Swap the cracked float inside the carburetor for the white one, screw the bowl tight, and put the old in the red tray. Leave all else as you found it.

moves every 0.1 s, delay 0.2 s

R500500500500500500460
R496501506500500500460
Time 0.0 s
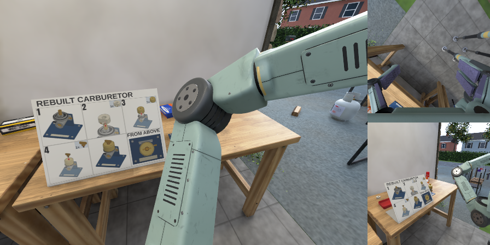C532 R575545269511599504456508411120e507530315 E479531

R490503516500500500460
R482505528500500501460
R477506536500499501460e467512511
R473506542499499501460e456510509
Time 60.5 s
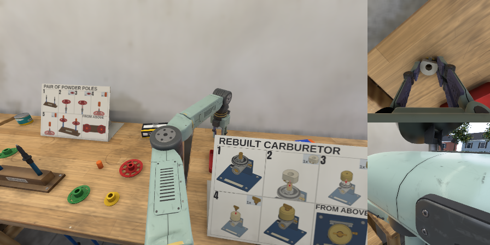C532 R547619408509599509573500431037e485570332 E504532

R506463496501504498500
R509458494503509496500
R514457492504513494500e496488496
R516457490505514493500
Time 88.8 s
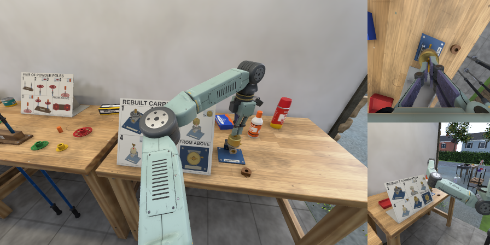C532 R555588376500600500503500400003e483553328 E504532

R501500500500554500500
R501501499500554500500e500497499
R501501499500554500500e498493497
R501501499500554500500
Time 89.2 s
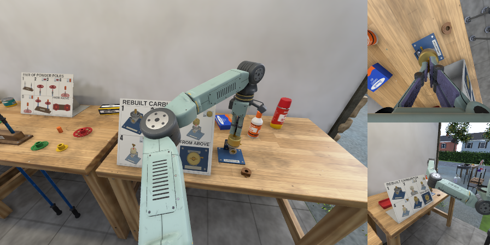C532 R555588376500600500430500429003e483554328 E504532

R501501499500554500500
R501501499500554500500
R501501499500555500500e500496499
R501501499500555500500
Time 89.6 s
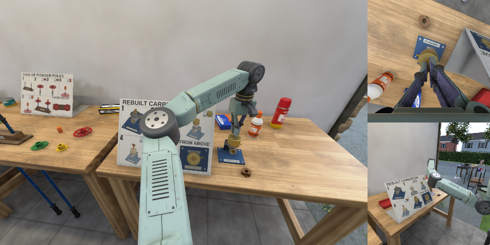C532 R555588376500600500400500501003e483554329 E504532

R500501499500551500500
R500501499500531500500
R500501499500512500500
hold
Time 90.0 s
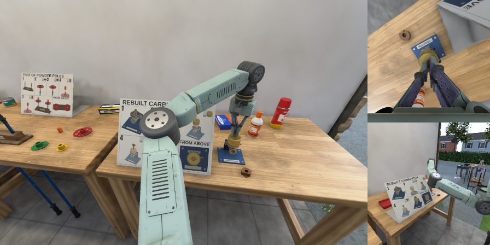C532 R555588376500600500428500569003e483554328 E504532

hold
R500501499500500500513
hold
hold
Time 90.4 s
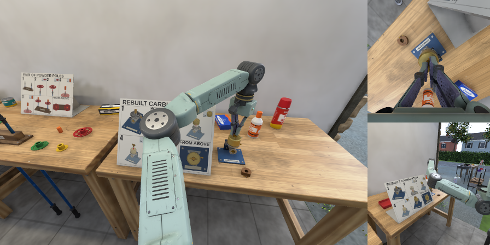C532 R555588376500600500431500573004e483554329 E504532

hold
R500500500500495500520
R500500500500476500500
R500500500500456500500
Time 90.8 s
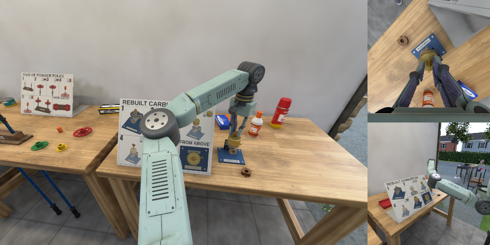C532 R555588376500600500431500572020e483554329 E504532

R500499500499446500500
R500499500499445500500
R500500500500444500500e500488496
R500500500500443500500
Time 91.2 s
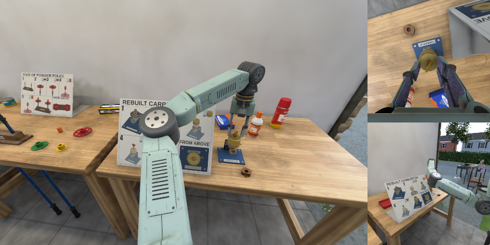C532 R555588376500600500401500516039e483552328 E504532

R500499500500444500500
R499500501500444500500
R500500500500445500500
R500500500500445500500
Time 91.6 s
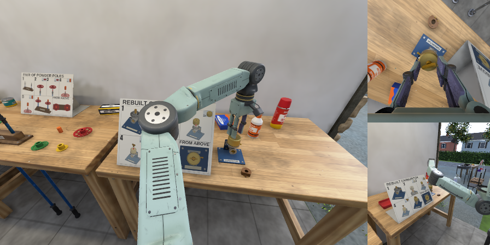C532 R555588376500600500422500437039e483547326 E504532

R500500500500444500500
R500500500500444500500
R500500500500445500500e500498499
R500499500501444500500
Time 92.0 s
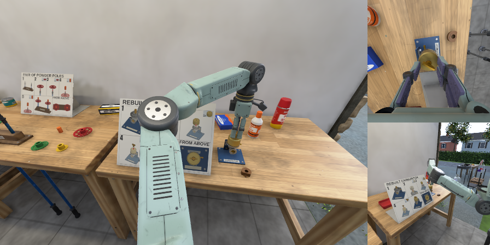C532 R555588376500600500494500400039e483543324 E504532

R500500500500444500500e500498499
R500500500500445500500e500503502
R500500500500444500500
R500500500500443500500e500501500
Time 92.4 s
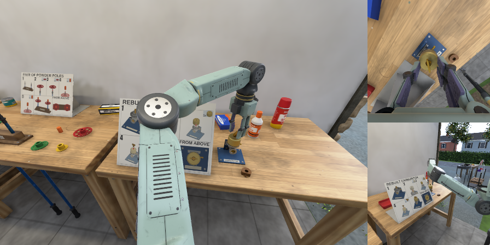C532 R555588376500600500569500428039e483543324 E504532

R500499500500443500500e500503501
R500501500500445500500
R500500500500445500500e500501501
R500500500500444500500
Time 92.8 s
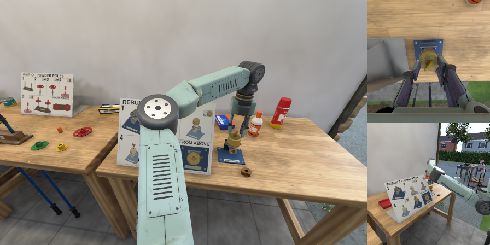C532 R555588376500600500600500504039e483543324 E504532

R500500500500443500500
R500499500500444500500e500501501
R500499500500445500500
R500501500500444500500
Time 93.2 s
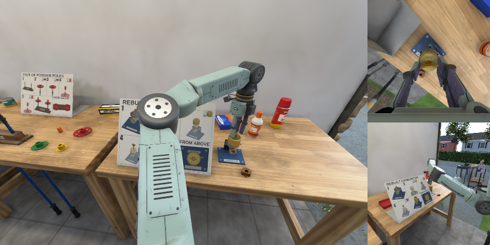C532 R555588376500600500564500577039e483542324 E504532

R500500500500444500500e502492496
R500499500500447500500
R500500500500467500500
R500500500500488500500
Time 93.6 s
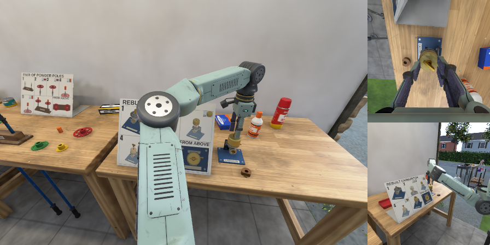C532 R555588376500600500487500599039e483540323 E504532

hold
R500500500500500500473
hold
R500500500
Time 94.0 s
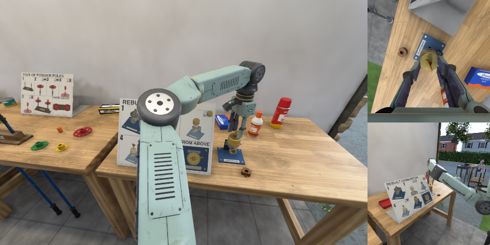C532 R555588376500600500467500595039e483539322 E504532

hold
hold
hold
R500500499500504500488
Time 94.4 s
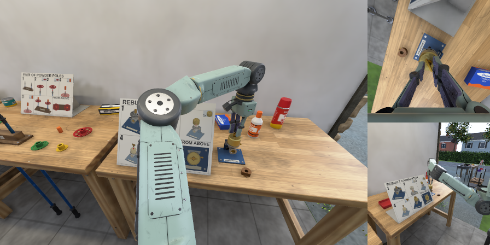C532 R555588376500600500468500595012e483539322 E504532

R500500499500524500500
R500500499499545500500
R500500499499555500500
R500500500500557500500
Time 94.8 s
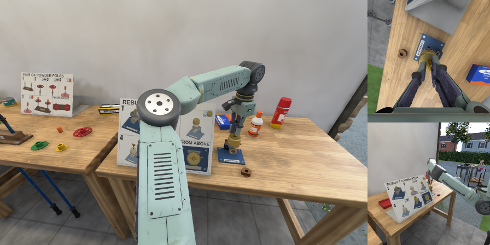C532 R555588376500600500490500599006e483541323 E504532

R500500500500556500500
R500500500500557500500
R500500500500556500500
R500500500500557500500
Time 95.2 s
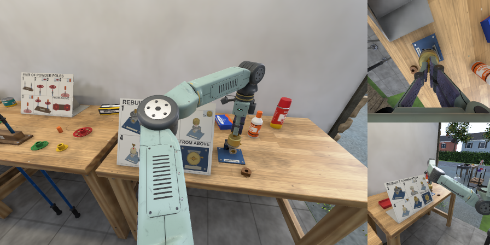C532 R555588376500600500567500575003e483545325 E504532

R500500500500556500500
R500500500500556500500
R500500500500556500500
R500500500500555500500
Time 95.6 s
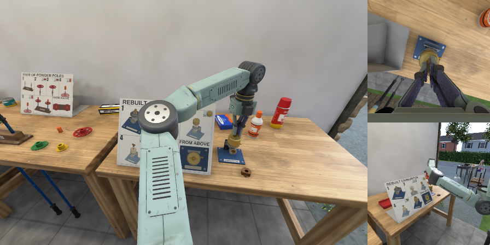C532 R555588376500600500600500499003e482549327 E504532

R500500500499556500500
R501500500499557500500
R501500500500557500500
R501500500500557500500e500503501
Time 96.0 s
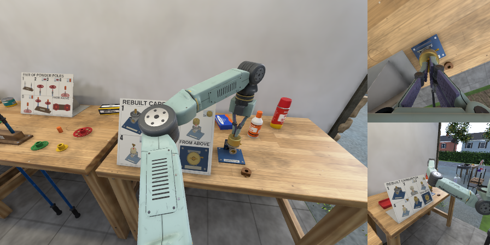C532 R555588376500600500567500426003e483552328 E504532

R501500500499557500500e502498500
R501500500499555500500
R501500500500556500500
R501500500500556500500
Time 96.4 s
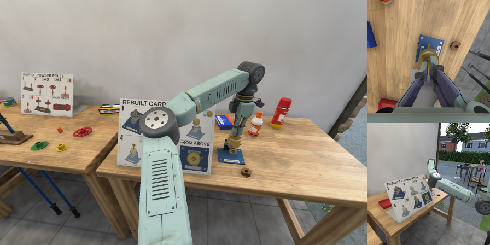C532 R555588376500600500489500401003e483553328 E504532

R501500500500555500500e500495498
R501500499500556500500
R501500499500555500500
R501500499500556500500
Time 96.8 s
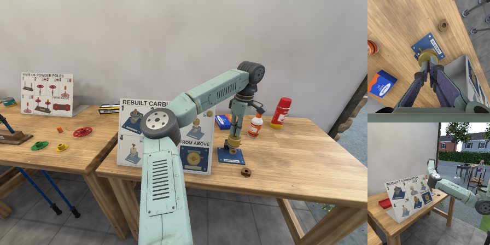C532 R555588376500600500419500441003e483553328 E504532

R501500499500556500500e500495499
R501500499500557500500
R500500499500555500500
R500500499500551500500
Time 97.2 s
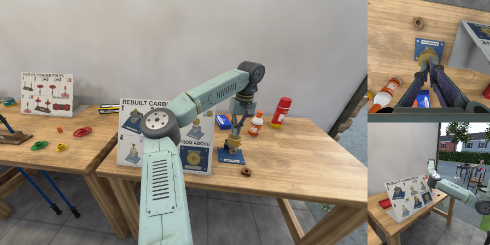C532 R555589376500600500402500521003e483553328 E504532

R500500499500532500500
R500500499500513500500
hold
hold
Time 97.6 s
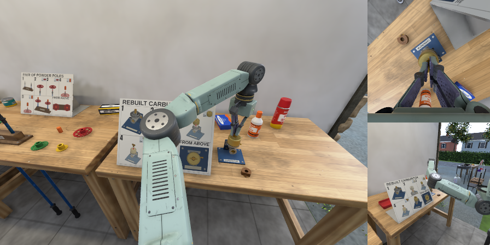C532 R555589376500600500431500572003e483555329 E504532

R500500499499499500513
hold
hold
hold
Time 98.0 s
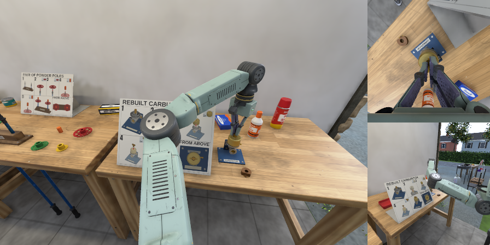C532 R555589376500600500431500573006e483555329 E504532

hold
hold
R500500500500496500520
R500500500501477500500
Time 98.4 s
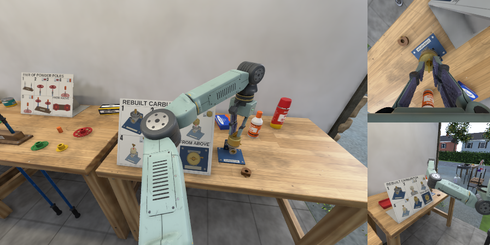C532 R555589376500600500431500572019e483555329 E504532

R500500501501456500500
R500499500500445500500
R500499500499445500500
R500500500500444500500
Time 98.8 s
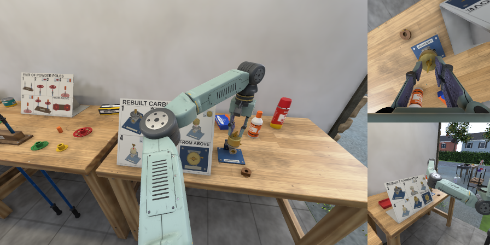C532 R555589376500600500407500536038e483553328 E504532

R500500500500444500500e499489496
R500500500500443500500
R500499500500443500500
R500500500500444500500
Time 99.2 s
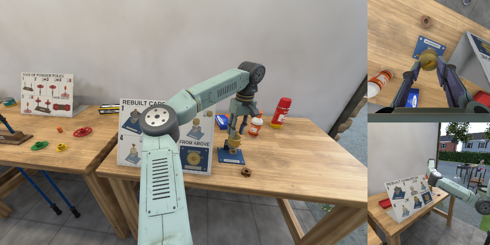C532 R555589376500600500411500455039e483549327 E504532

R499500500500444500500
R499500500501444500500
R500500500501445500500
R501500500500445500500
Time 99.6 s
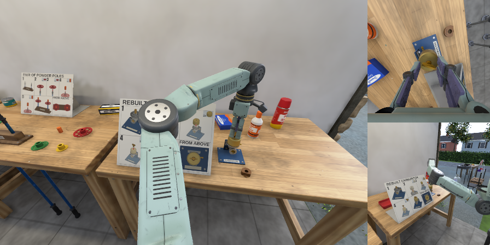C532 R555589376500600500474500403039e482545325 E504532

R500500500500444500500e500499499
R500500500500445500500
R500500500500444500500e500498499
R500499500500444500500e499502501
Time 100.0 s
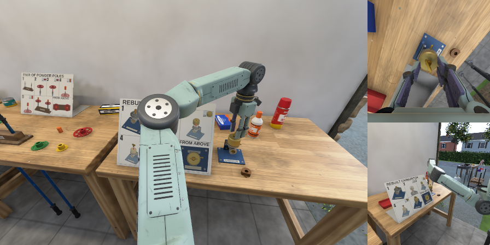C532 R555588376500600500554500416039e483543324 E504532

R500500500500445500500
R500501501500444500500e500501500
R500500500501444500500e499502500
R500500500500444500500
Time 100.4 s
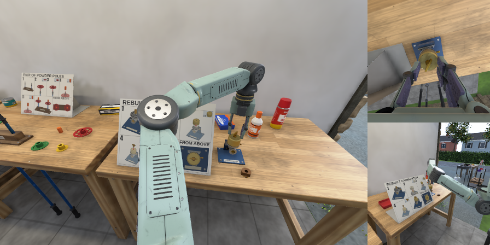C532 R555589376500600500599500483039e483543324 E504532

R500499500500444500500e500501501
R500500500500445500500
R500501500500444500500e500499499
R500500500500444500500e500503501
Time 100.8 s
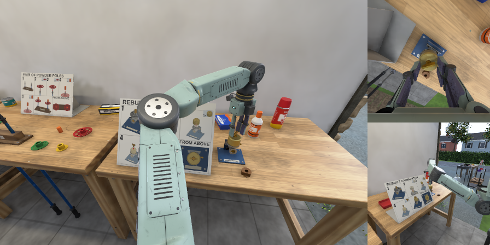C532 R555588376500600500579500562039e483543324 E504532

R500500500500445500500
R500500500500444500500
R500499500500447500500
R500500500500467500500
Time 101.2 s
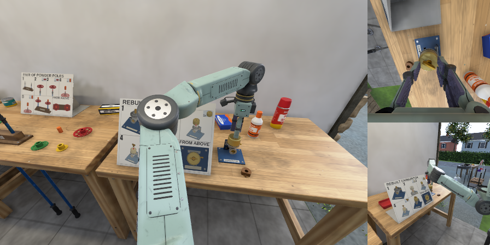C532 R555588376500600500507500600039e483541323 E504532

hold
R500500500
R500499500500500500473
hold
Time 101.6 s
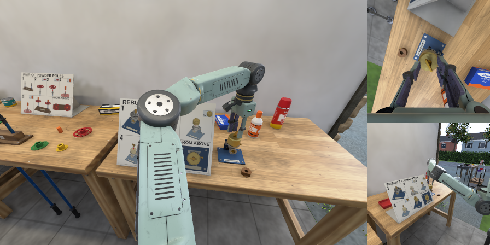C532 R555589376500600500468500595039e483540323 E504532

hold
hold
hold
hold
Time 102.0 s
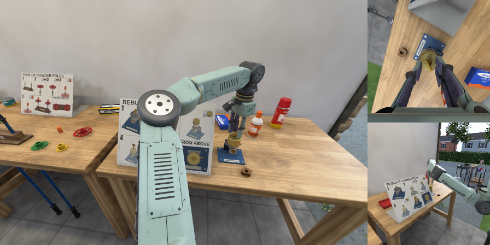C532 R555588376500600500468500595023e483540323 E504532

R500500499500504500488
R500500499500523500500
R500500499500544500500
R500500499500555500500e498514507
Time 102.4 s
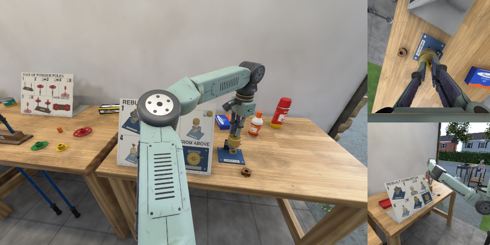C532 R555588376500600500474500596009e483540323 E504532

R500500500500556500500
R500500500500555500500
R500500500500556500500
R500500500500556500500
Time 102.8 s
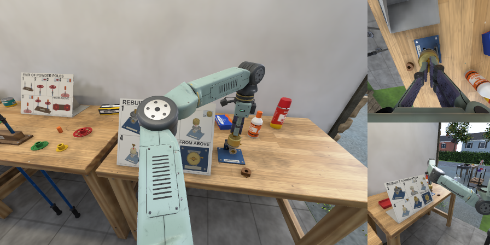C532 R555589376500600500551500586003e482546325 E504532

R500500500500556500500
R500500500500556500500
R500500501500555500500
R500500501500556500500
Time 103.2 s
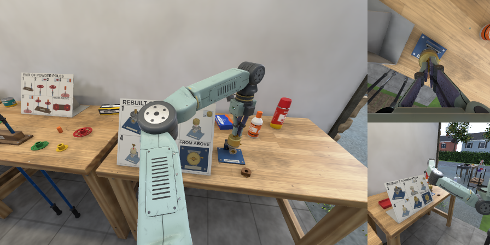C532 R555589376500600500598500520003e482549327 E504532

R500500501500557500500
R501500501500556500500
R501500500500556500500
R501500500500557500500e503502502
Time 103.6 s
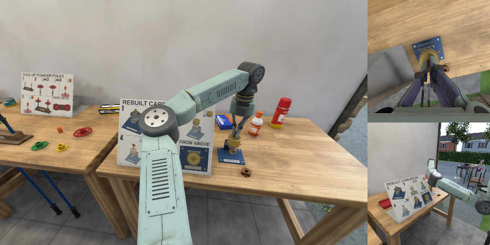C532 R555589376500600500581500442003e482553328 E504532

R501500500500556500500e502497500
R501500500500555500500
R501500500500556500500
R501500500500557500500
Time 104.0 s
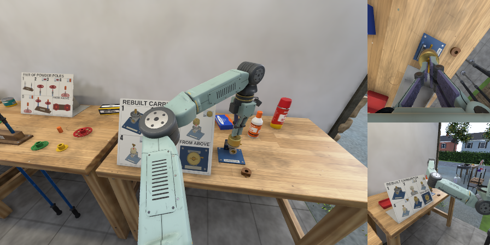C532 R555589376500600500511500401003e482553328 E504532

R501500500500557500500e501495499
R501500500500556500500
R501500499500557500500
R501500499500556500500
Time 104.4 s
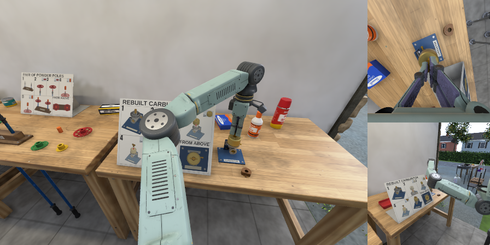C532 R555589376500600500433500425003e482553328 E504532

R501500499500557500500e501495499
R501500499500557500500
R501500499500557500500
R501500499500555500500
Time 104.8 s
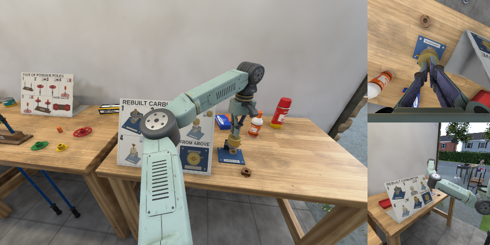C532 R555589376500600500400500500003e483553328 E504532

R500500499500552500500
R500500499500534500500
R500500499500513500500
hold
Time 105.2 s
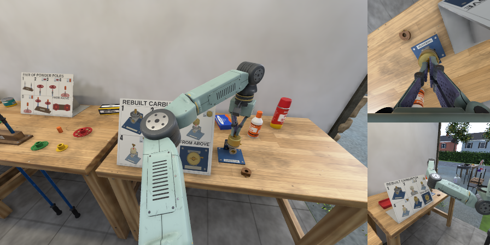C532 R555589376500600500428500569003e483556329 E504532

hold
R500500499500499500513
hold
hold
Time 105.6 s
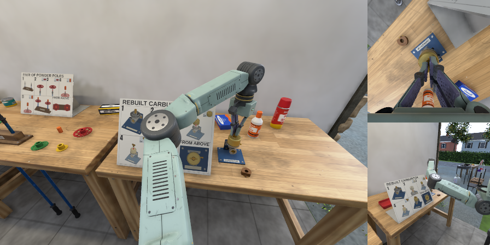C532 R555589376500600500431500573003e483556329 E504532

hold
hold
hold
R500500500500496500520
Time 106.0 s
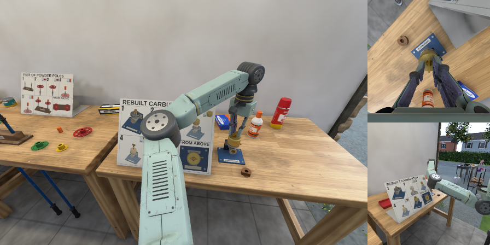C532 R555589376500600500431500572019e483556329 E504532

R500500500500477500500
R500500500500456500500
R500499500500447500500
R500499500500444500500
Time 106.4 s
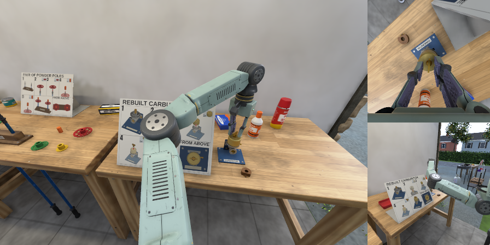C532 R555589376500600500416500555033e483555329 E504532

R500500500500445500500
R500500500500443500500
R500500500500444500500
R499500500500445500500e499489496
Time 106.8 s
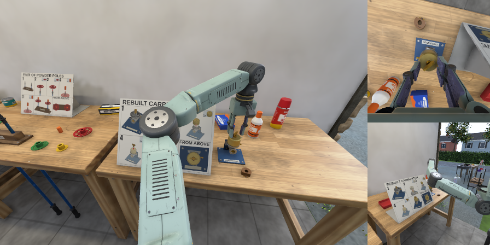C532 R555589376500600500403500474039e483551328 E504532

R500500501500444500500
R500500500500445500500
R500500500500445500500
R500500500500445500500
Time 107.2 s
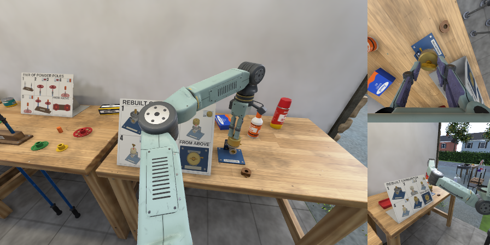C532 R555589376500600500454500411039e483547326 E504532

R500500500500445500500
R500500500501444500500
R499500500500445500500e499499499
R500499500500444500500
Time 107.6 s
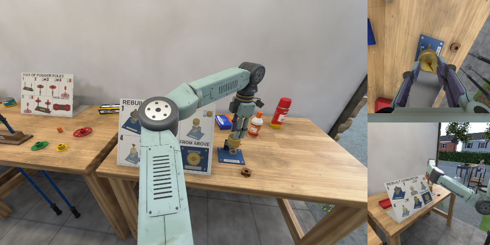C532 R555589376500600500535500406039e483543324 E504532

R500500500500443500500e500498499
R500499500501444500500e499501500
R500500500500444500500
R500501500500444500500e499501500
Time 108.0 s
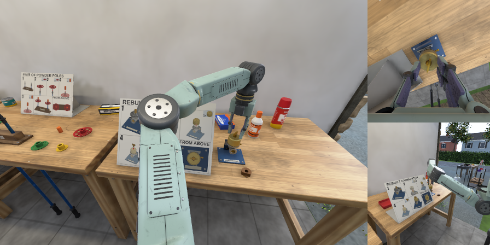C532 R555589376500600500593500463039e483543324 E504532

R501500500500444500500e499502501
R500500500500444500500
R500500500500444500500e500502501
R500500500500444500500
